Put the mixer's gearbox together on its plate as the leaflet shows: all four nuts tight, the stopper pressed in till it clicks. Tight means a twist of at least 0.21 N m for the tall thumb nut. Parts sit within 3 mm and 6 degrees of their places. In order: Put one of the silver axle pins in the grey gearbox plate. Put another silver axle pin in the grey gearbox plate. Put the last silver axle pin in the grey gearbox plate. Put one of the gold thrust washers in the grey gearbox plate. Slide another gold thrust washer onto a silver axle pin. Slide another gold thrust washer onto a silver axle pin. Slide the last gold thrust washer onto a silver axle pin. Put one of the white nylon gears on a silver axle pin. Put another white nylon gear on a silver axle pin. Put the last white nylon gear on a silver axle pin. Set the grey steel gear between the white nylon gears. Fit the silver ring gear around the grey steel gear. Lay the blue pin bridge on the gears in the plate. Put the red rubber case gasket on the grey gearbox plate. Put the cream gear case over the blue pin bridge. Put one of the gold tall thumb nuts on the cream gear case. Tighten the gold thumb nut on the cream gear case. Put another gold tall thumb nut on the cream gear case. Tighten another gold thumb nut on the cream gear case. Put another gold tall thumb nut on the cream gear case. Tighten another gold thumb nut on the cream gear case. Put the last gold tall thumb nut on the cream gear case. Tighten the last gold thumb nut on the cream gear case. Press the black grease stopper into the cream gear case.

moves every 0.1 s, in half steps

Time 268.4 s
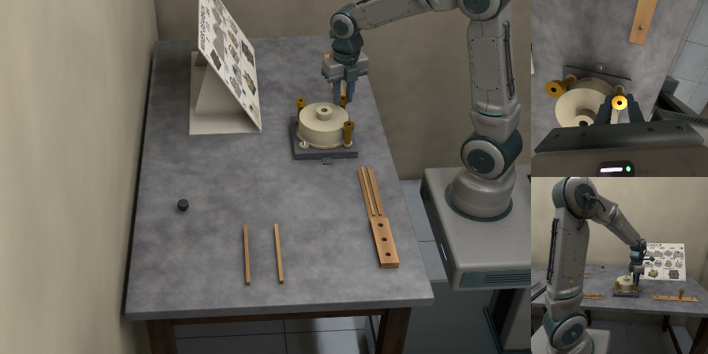C541 R547772634501600500593500536026e611672590

R501500497502620499500
R501500497502620499500
R500500496502620499500
R500500496502620499500
R500500496500620500500
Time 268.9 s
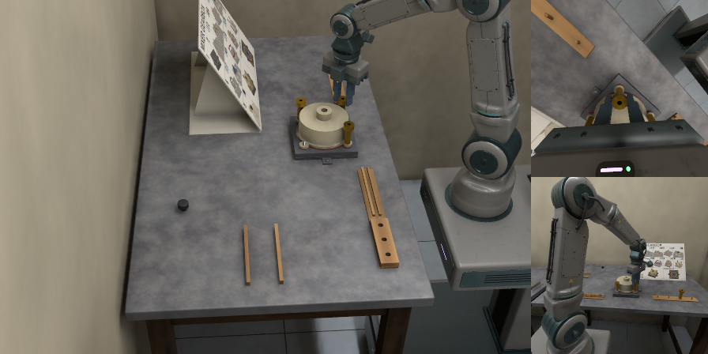C541 R547772634501600500578499437026e610672589

R498500497500618500500
R498500497503618501500
R499500498503618501500
R499500498503612501500
R499500498503574501500
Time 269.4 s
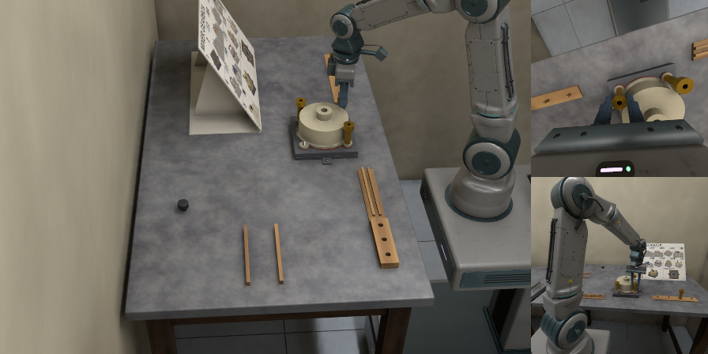C541 R547773634501600499480500402026e609672588

hold
R499500498500506500500
hold
hold
hold
R499500498500488500511
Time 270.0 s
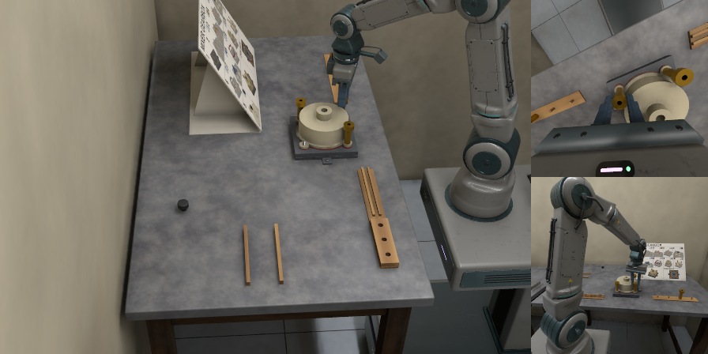C541 R547773634501600500473500404026e609672587

R499500498500474500500
R499500498500442500500
R500500500500412500500
R501500502500392500500
R500498500499388498500
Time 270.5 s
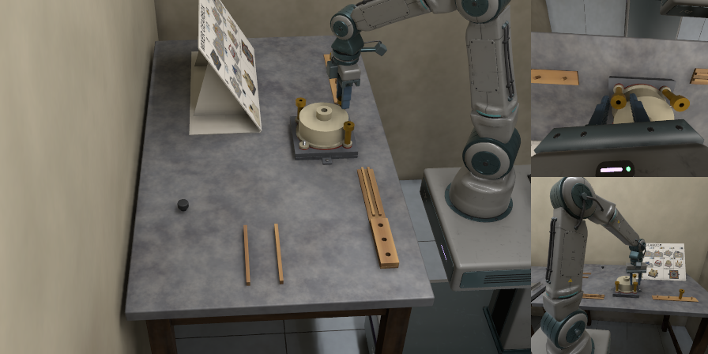C541 R547773633501600500529500404037e609672588

R500498500499390498500e506500510
R498500501497390499500
R501500502498390501500
R500500500498390501500
R500500500500390500500
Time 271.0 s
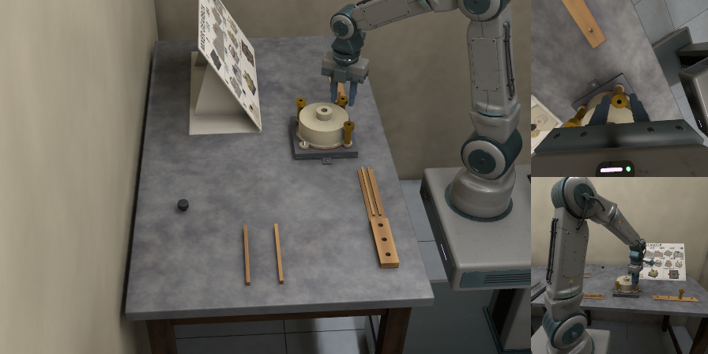C541 R547772633501600500595499469037e611672589

R500500500499390498500
R500500500499390498500
R500500500497390499500
R500500500498388501500
R500500500498390501500
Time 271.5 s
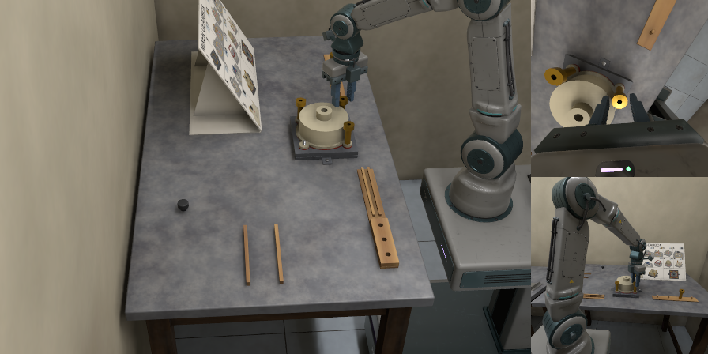C541 R547772634501600500580499561037e611672590

R500500500500390500500
R500500500499390498500
R500500500499388498500
R500500500500390500500
R500500500498390501500
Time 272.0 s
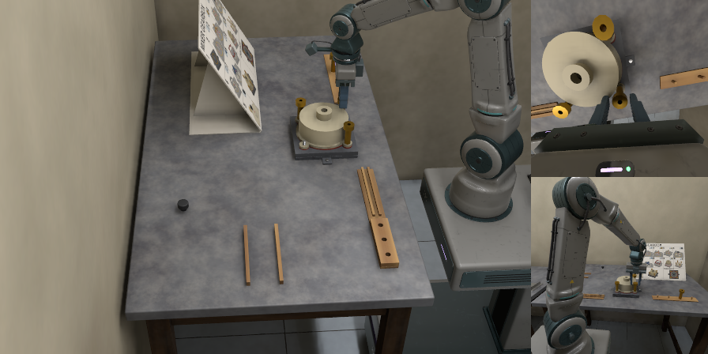C541 R547772634501600500496500600037e611672591

R500500500498390501500
R500500500500390500500
R500500500500390500500
R500500500499390498500
R500500500499396498500
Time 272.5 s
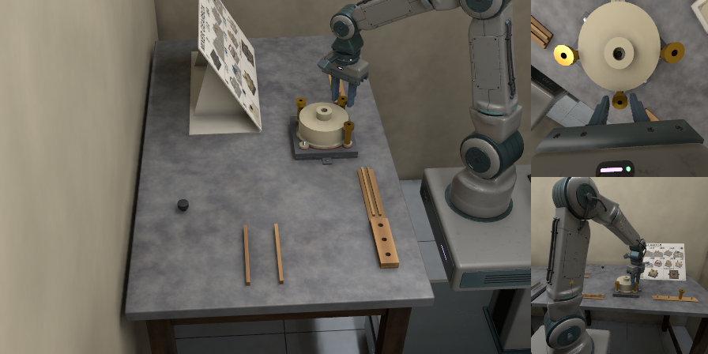C541 R547772634501600500416501554037e612672592

R500500500500432500500
R500500500500472500500
R500500500
R500500500500500500500
hold
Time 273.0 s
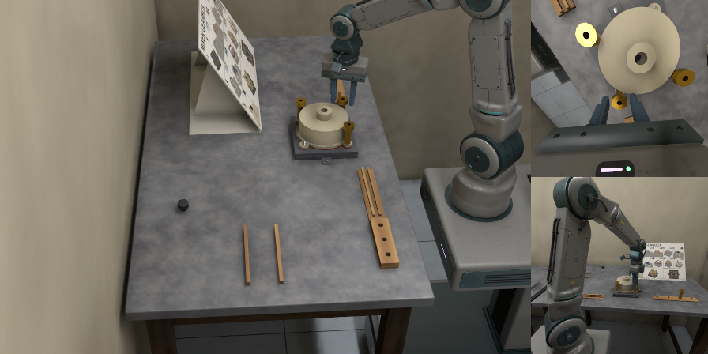C541 R547773634501600500403501526037e612672592

hold
R500500500500510500464
R500500500500524500500
R500500500500556500500
R500500500500588500500
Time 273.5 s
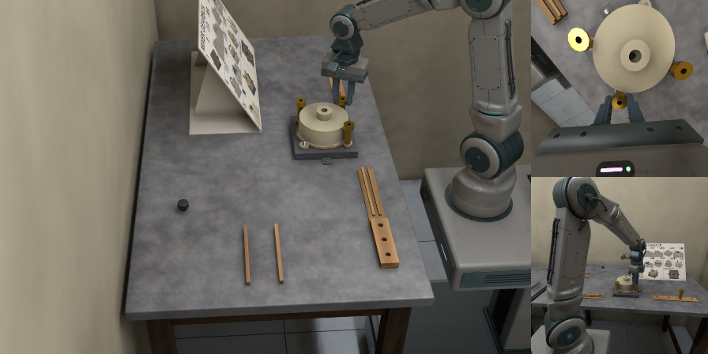C541 R547773634501600500407501536026e612672592

R500500500501604502500
R502500499503608501500
R502500499502608499500
R502500499502608499500
R502500499502608499500
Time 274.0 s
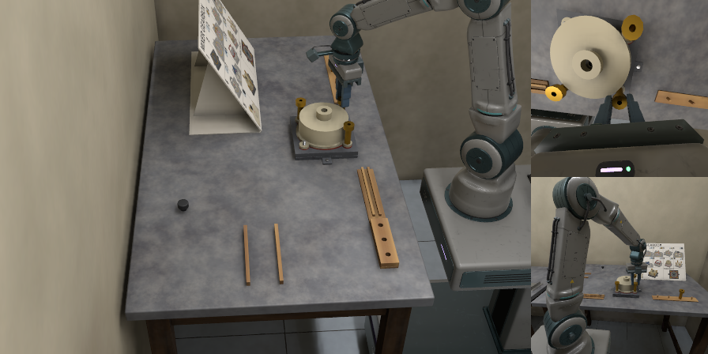C541 R547773634501600500480501598026e611672591

R502500499502608499500e503500501
R502500499502606499500
R502500499502606499500
R501500497502608499500
R501500497502608499500
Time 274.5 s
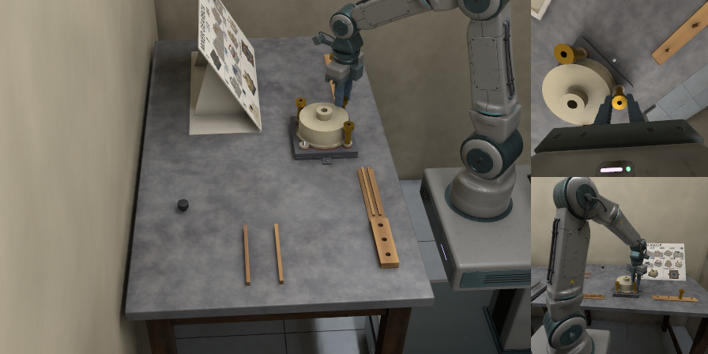C541 R547773634501600499560500580026e611672591

R501500497503608498500
R501500497503608498500
R501500497502608499500
R501500497502602499500
R501500497502582499500
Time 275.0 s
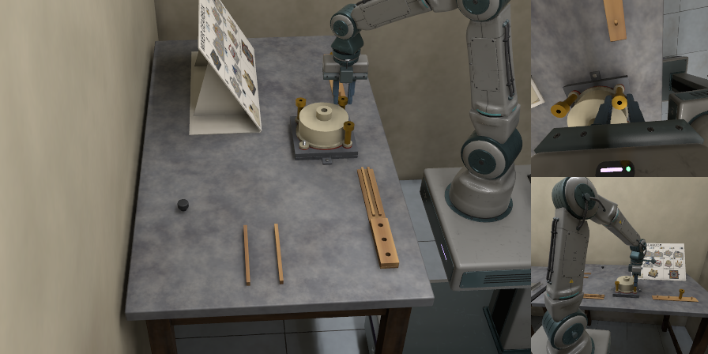C541 R547773634501600500600499499026e610672589

R501500497502562499500
R501500497500548500500
R501500497500544500500
R500500496500544500500
R500500496500544500500
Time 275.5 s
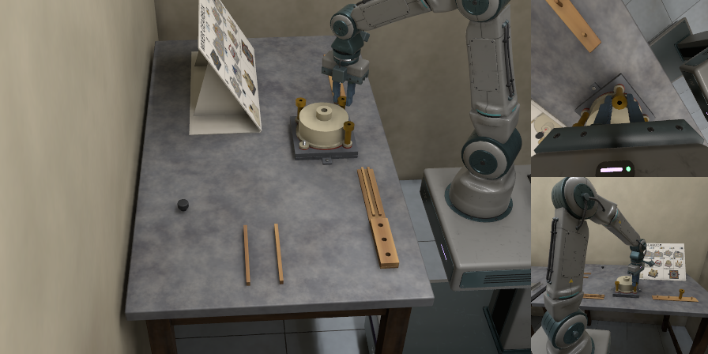C541 R547773634501600500587499450026e610672589

R498500497500544500500
R498500497502542499500
R498500497502528499500
hold
hold
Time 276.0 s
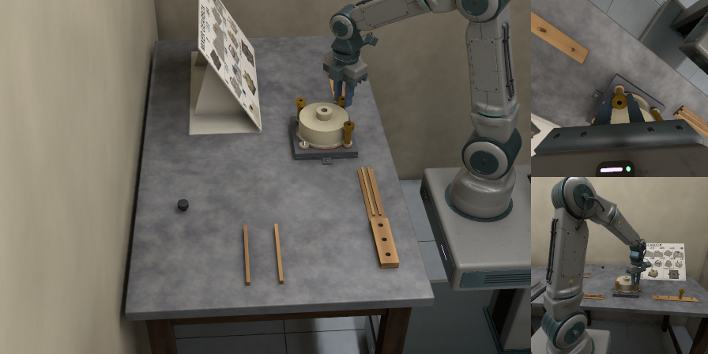C541 R547773634501600500568499426026e610672589

hold
R500500500500500500500
hold
hold
hold
R499500498500500500519
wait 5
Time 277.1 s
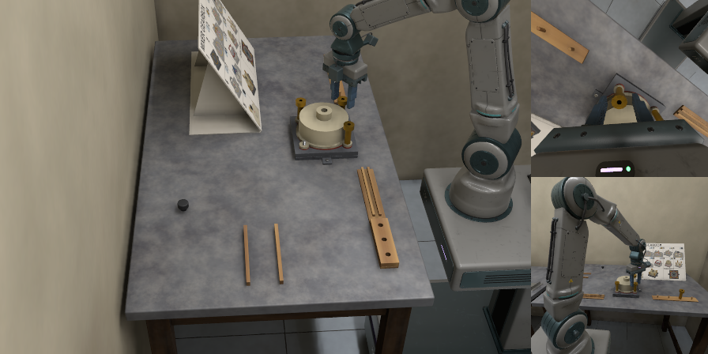C541 R547773634501600500567499426045e609672589

R500476500
R499454503500498500500
R499448519500484500500
R501460543500462500500
R500472573498436501500
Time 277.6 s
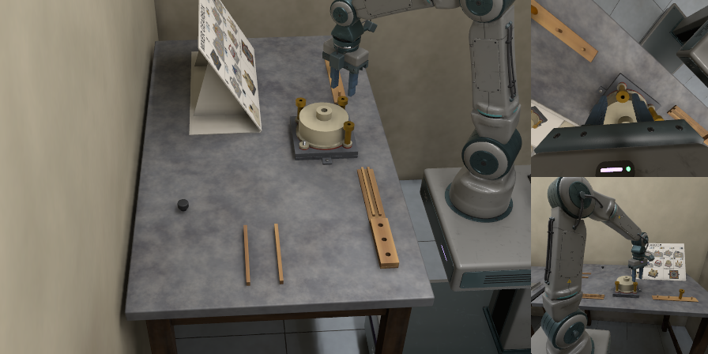C541 R547765636501600500573499431045e611672588

R500480594498418501500
R499490604500408500500
R500496606502406499500
R502498605500404500500
R502500605500404500500
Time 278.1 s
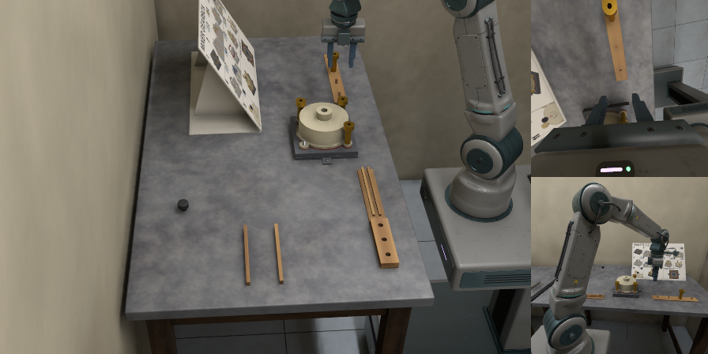C541 R547761662500600500600500506045e603676601

R500504606500406500500
R499504604500406500500
R500508606500406500500
R501514603500406500500e492546583
R502522593500414500500
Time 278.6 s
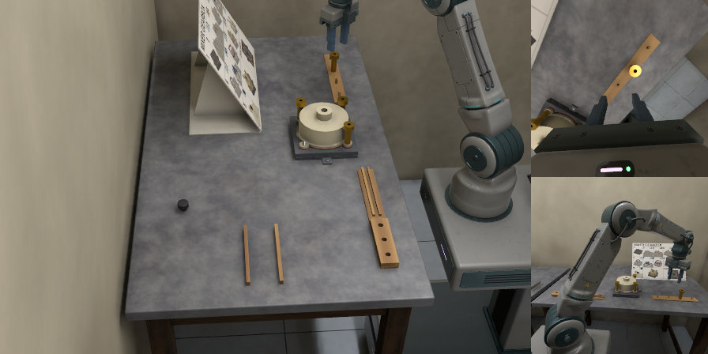C541 R547763689500600499564500577045e598686620

R500530578500428500500
R500532548501456502500
R498530522503480501500
R500522504
R499514498
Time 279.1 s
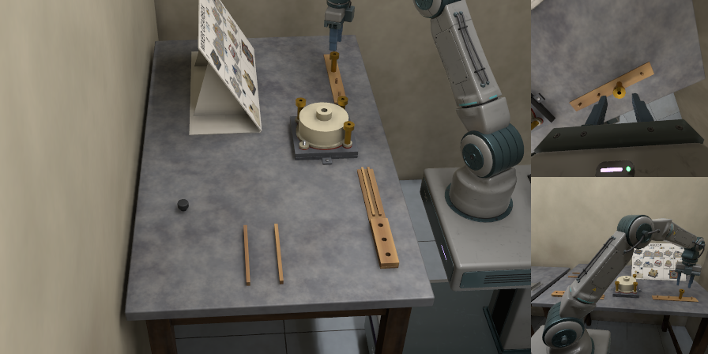C541 R547770700500600500533500594045e597693630

R500508500500500500500
hold
hold
hold
hold
R500516500
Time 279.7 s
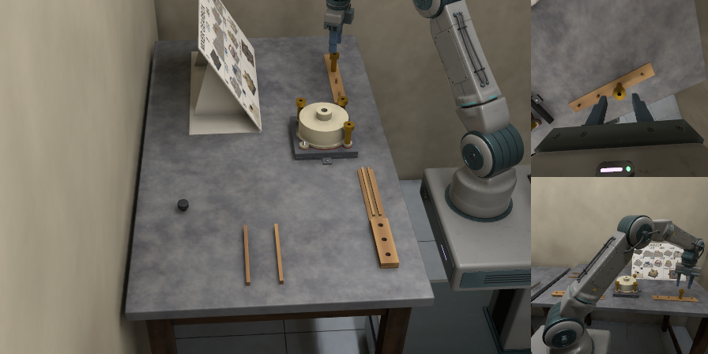C541 R547771700500600500533500595045e597693630

R500534500
R502540499
R502530499
R500520500
R500514500
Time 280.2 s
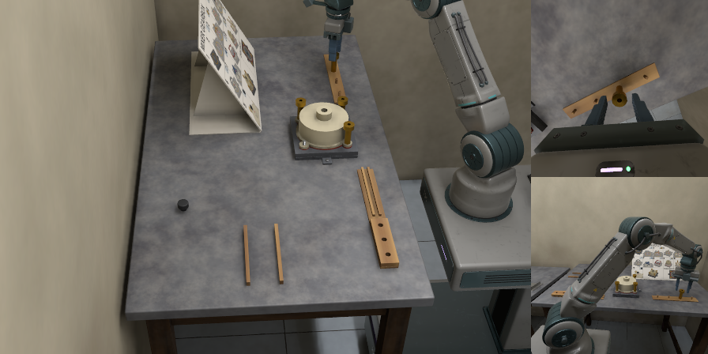C541 R547778700500600500533500594045e596695632

hold
hold
hold
R500500500500500500460
R500500500500500500460
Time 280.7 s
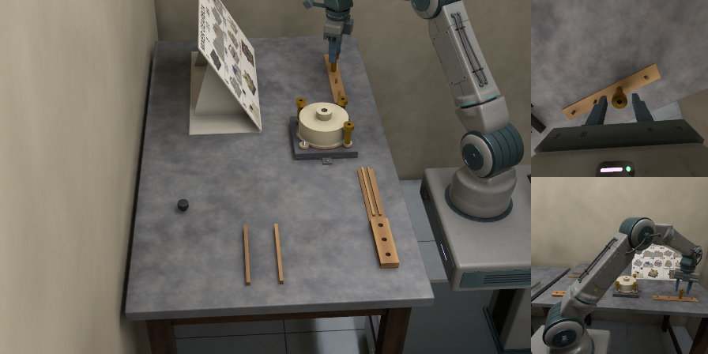C541 R547779700500600500533500594037e596695632

R500500500500500500464
hold
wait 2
R500476500
R498454497500498500500
R496438484500488500500
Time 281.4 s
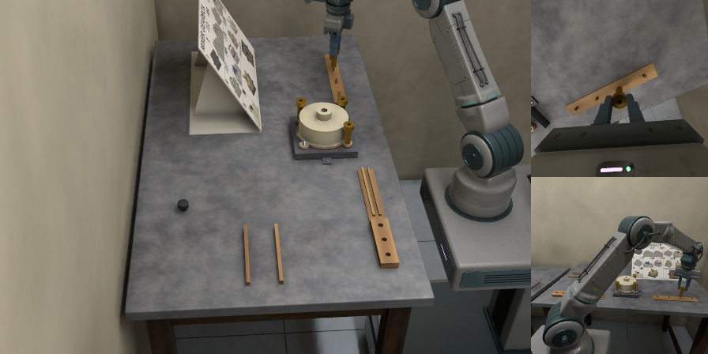C541 R547773700500600500532500595026e596694631

R490440466500474500500
R483444438500452500500
R476452413500432500500
R472462398500422500500
R470472395500418500500
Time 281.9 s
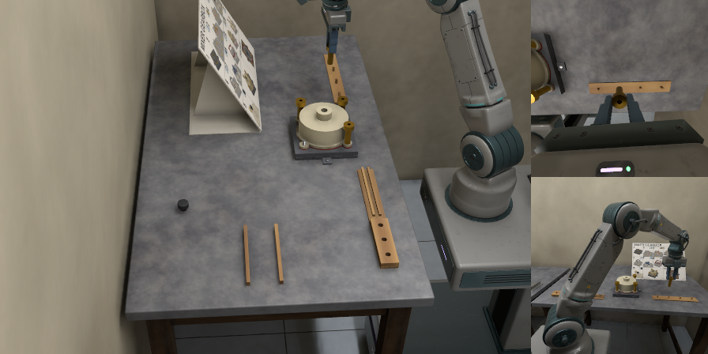C541 R542762681500600500481499598026e601685620

R469478393499416498500
R468480391499414498500
R468482391498416501500
R471484392498416501500
R471484392500416500500
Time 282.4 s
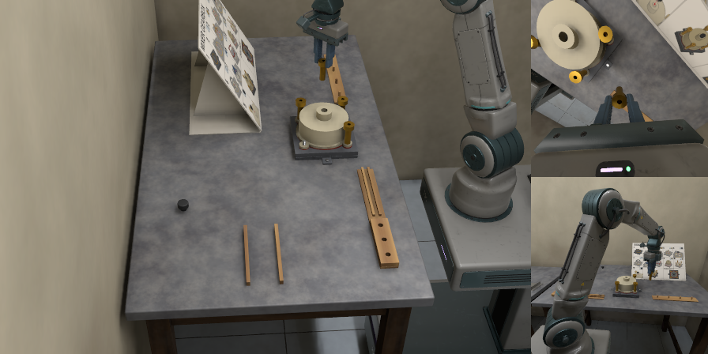C541 R534757654500600500420500559026e605678607

R469484393500414500500
R469482393500414500500
R469482393499416498500
R470484390499416498500
R468488391500416500500e505494481
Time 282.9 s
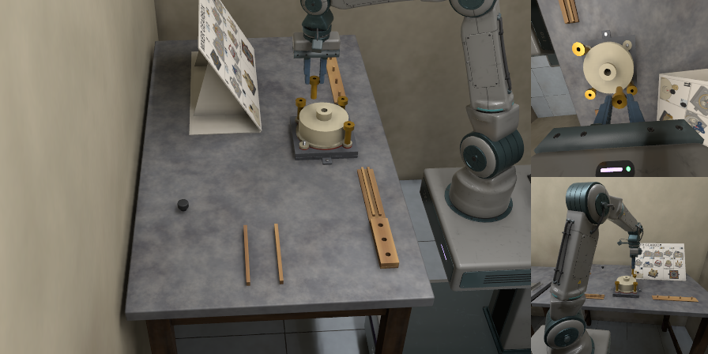C541 R527753626500600500401500489026e607675598

R471498392498416501500e501496486
R472508398498418501500
R475522415497432499500
R482532439500450500500
R491548468500474500500
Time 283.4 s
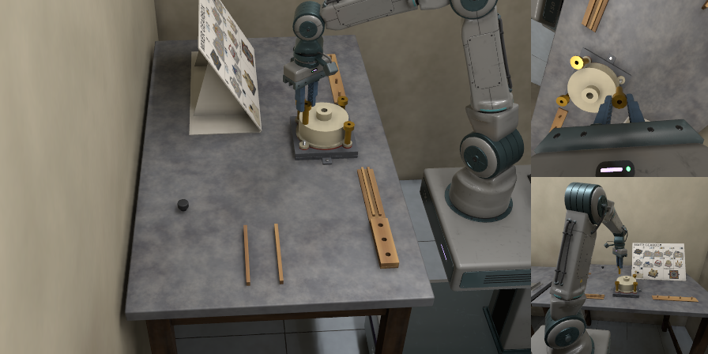C541 R521757606500600500422500438026e606675596

R497554486
R499548498
R499534503
R501520502
R502512499
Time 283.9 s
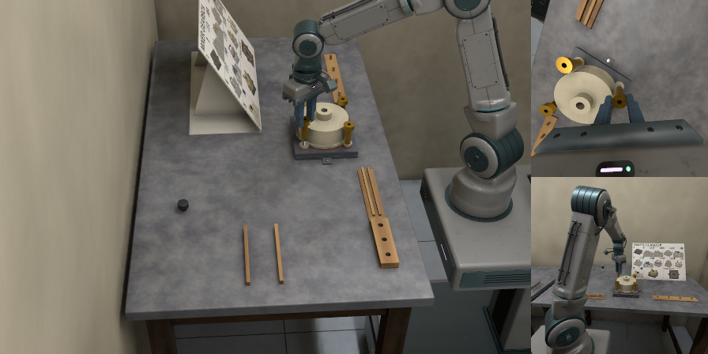C541 R521767605500600500424500435026e603676598

hold
R500502500
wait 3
R500500500
R502504499500498500500
R503510501
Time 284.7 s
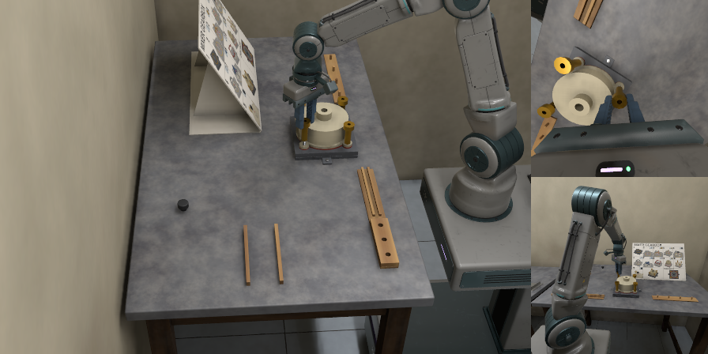C541 R521769604500600500425500434026e602676598

R503512501
R501512502
R500510500
R500508500
R500504500
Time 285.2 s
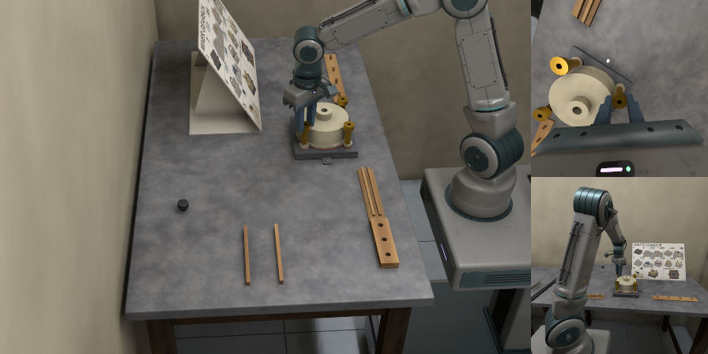C541 R521771605500600500425500434026e602676599

hold
hold
R500502500500510500500
R500502500500526500500
R500502500500560500500
R500502500500592500500
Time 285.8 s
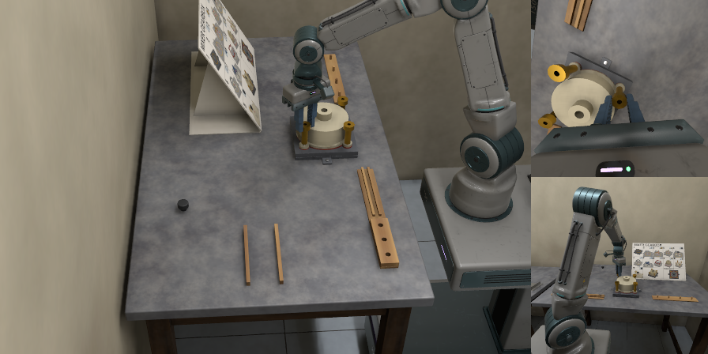C541 R521771605500600500413500450026e601676598

R500502500500612500500
R499502498500616500500
R499502498500618500500
R499502498498618501500
R499502498498618501500
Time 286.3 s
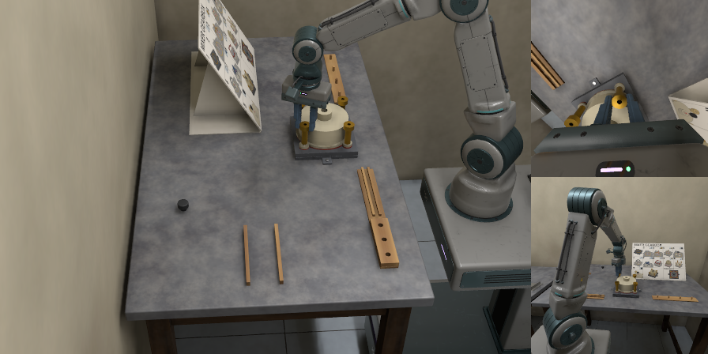C541 R521771605500600500411500545026e600676594

R499502498500616500500
R500502500500616500500
R500502500500618500500
R500502500500618500500
R500502500500616500500
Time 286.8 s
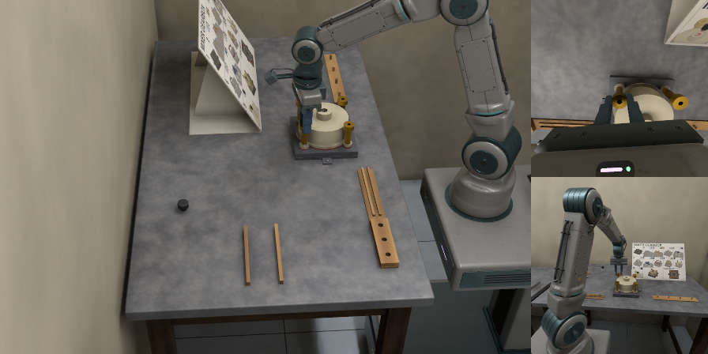C541 R521771605500600500491500600026e600675590

R500502500500616500500e500500496
R500502500500618500500
R500502500500618500500
R500502500500616500500
R500502500500616500500
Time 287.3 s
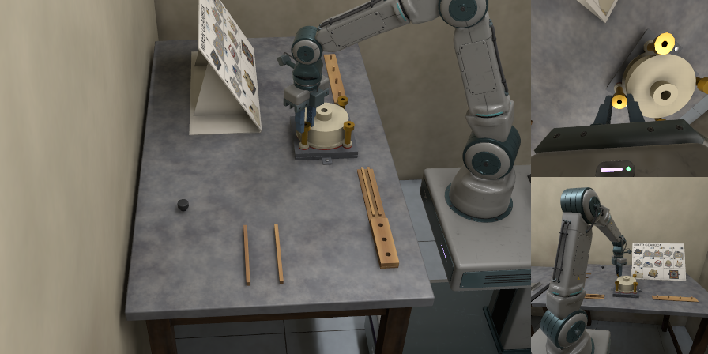C541 R521771605500600500579500561026e599675588

R500502500500618500500
R500502500500618500500
R500502500500616500500
R500502500500616500500
R500502500500616500500
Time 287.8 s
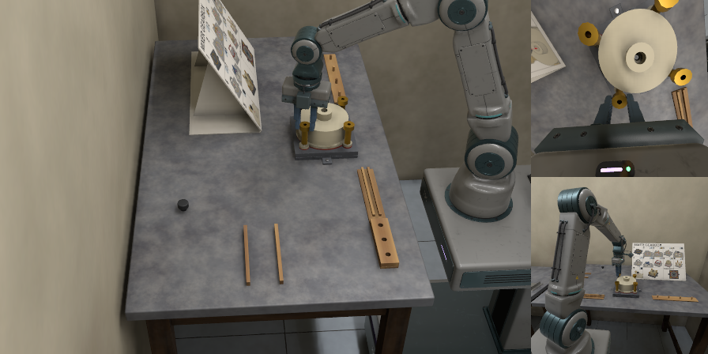C541 R521771605500600500594500466026e598675585

R500502500500618500500
R500502500500618500500
R500502500500618500500
R500502500500608500500
R500502500500572500500
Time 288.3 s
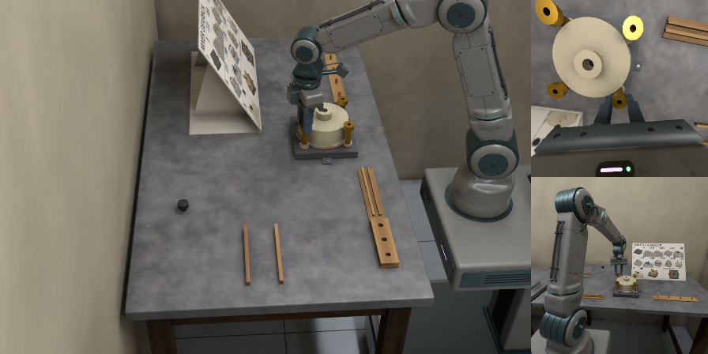C541 R521772605500600500522500402026e598675582

hold
hold
hold
R500500500
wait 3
R500502500500490500511
R500502500500474500500
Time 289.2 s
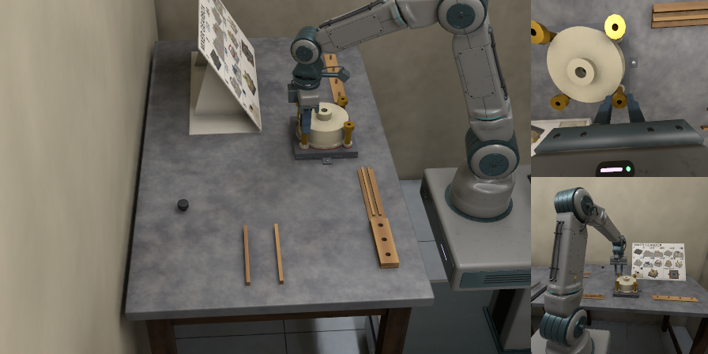C541 R521772605500600500511500401037e597675582

R500502500500440500500
R500500500500406500500
R500500500500386500500
R500500500500380500500
R500500500500380500500
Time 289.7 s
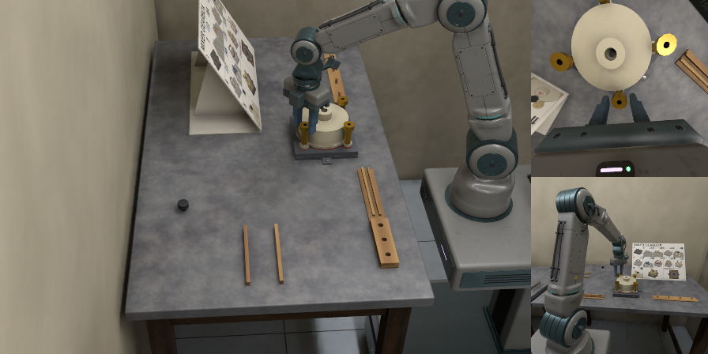C541 R521772605500600500578500437037e598675584

R500500500500380500500
R500500500500380500500
R500500500500380500500
R501500502500382500500
R500500500500382500500
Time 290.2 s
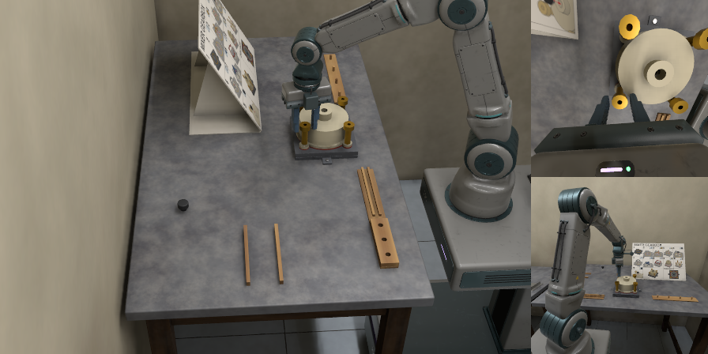C541 R521772605500600500594500535037e599675586

R500500500500380500500
R500500500500380500500
R500500500500382500500
R500500500500382500500
R500500500500380500500e504500516
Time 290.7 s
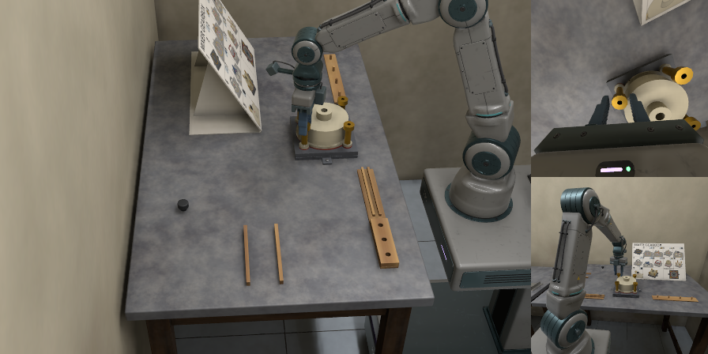C541 R521772605500600500517500599037e599675588

R500500500500380500500
R501500502502380499500
R500500500502382499500
R500500500500382500500
R500500500500380500500
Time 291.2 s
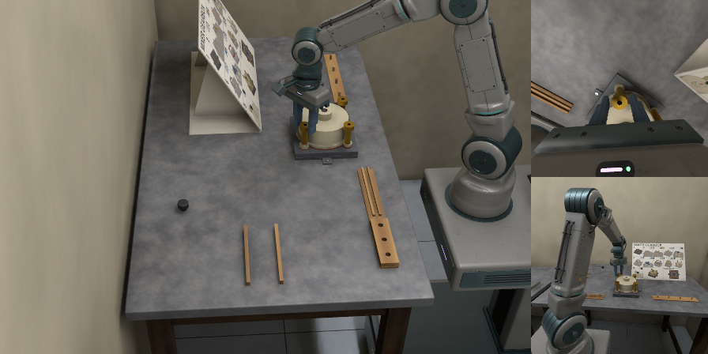C541 R521772605500600500424500565037e600675592

R500500500500380500500
R501500497500380500500
R500500500500382500500
R500500500500382500500e506504522
R500500500500380500500
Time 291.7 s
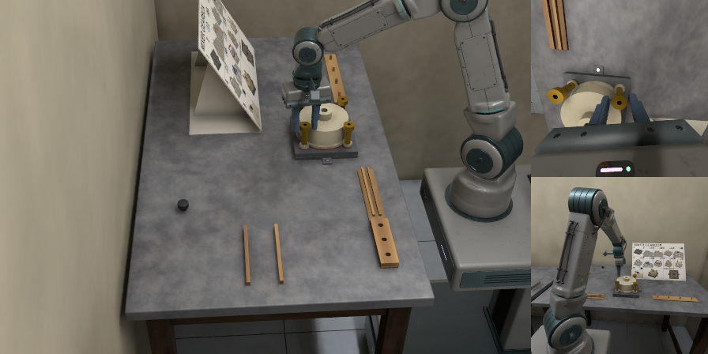C541 R521772604500600500406500467037e601676595

R501500502500388500500
R500500500500426500500
R500500500
hold
hold
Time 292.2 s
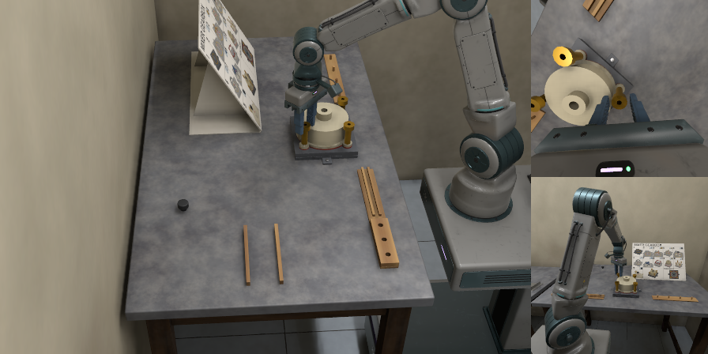C541 R521772605500600500436500423037e601677598

R500500500500510500464
R500500500500526500500
R500500500500562500500
R500500500500596500500
R500500500500614500500
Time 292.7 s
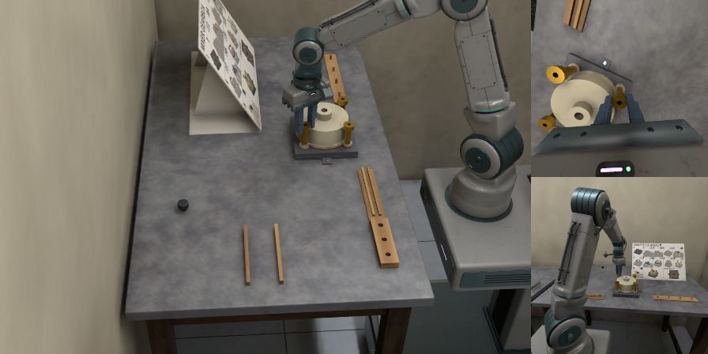C541 R521772605500600500417500445026e601676596

R500500500500618500500
R500500500500620500500
R500500500500620500500
R500500500500620500500
R500500500500618500500
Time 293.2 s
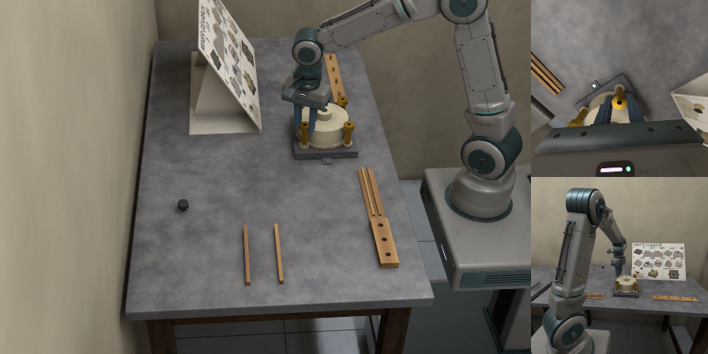C541 R521772605500600500415500552026e600676592

R500500500500620500500
R500500500500620500500
R500500500500620500500
R500500500501618502500
R500500500501618502500
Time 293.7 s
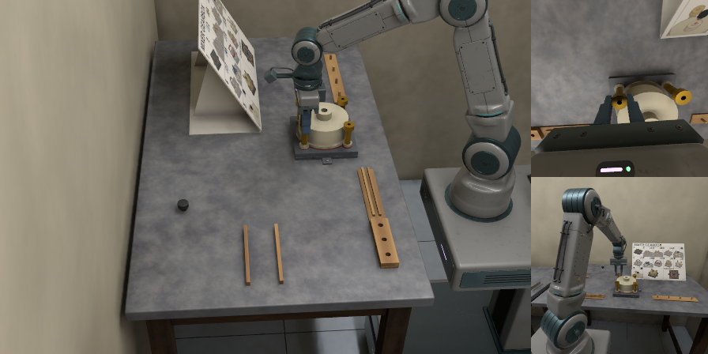C541 R521772605500600500492500600026e599675589

R500500500500620500500
R500500500500620500500
R500500500500620500500
R500500500500620500500e500500496
R500500500500620500500
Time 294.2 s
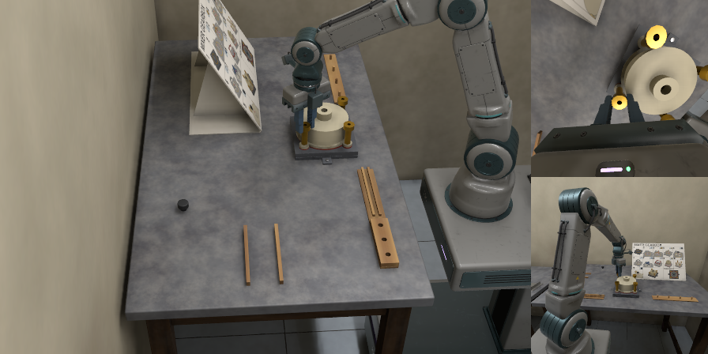C541 R521772605500600500587500549026e598675586

R500500500498618501500
R500500500500618500500
R500500500500620500500
R500500500500620500500
R500500500500620500500
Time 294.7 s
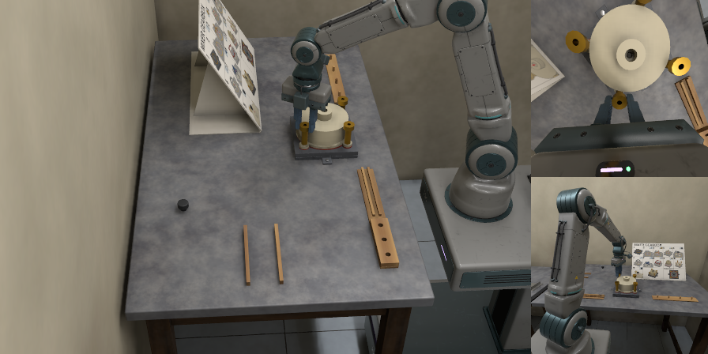C541 R521772605500600500586500449026e598675584

R500500500500620500500
R500500500500620500500
R500500500500612500500
R500500500501572502500
R500500500500530500500
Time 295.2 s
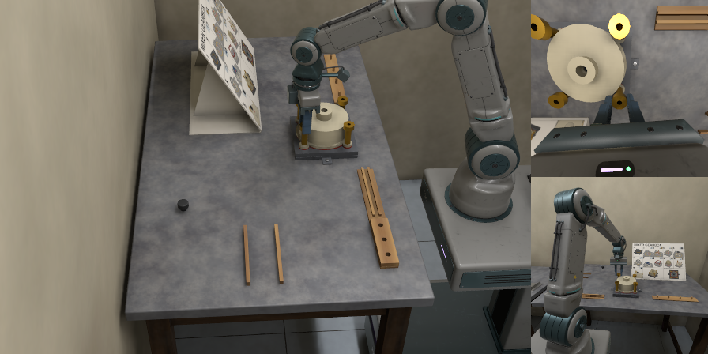C541 R521772605500600500511500401026e597675581

hold
hold
R500500500500490500511
R500500500500474500500
R500500500500438500500
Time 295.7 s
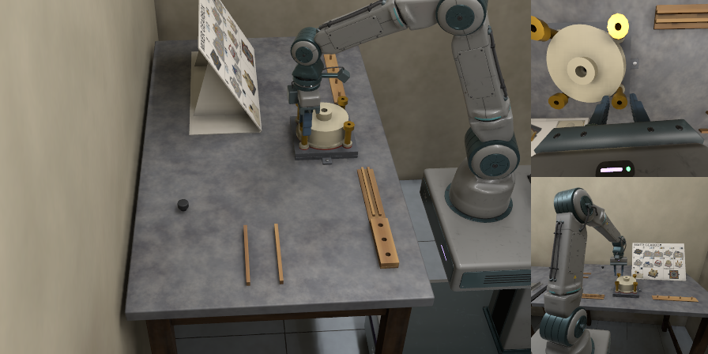C541 R521772605500600500516500401037e597675581

R500500500500404500500
R500498500500386500500
R500498500500382500500
R500500500500380500500
R500500500500380500500e505498518
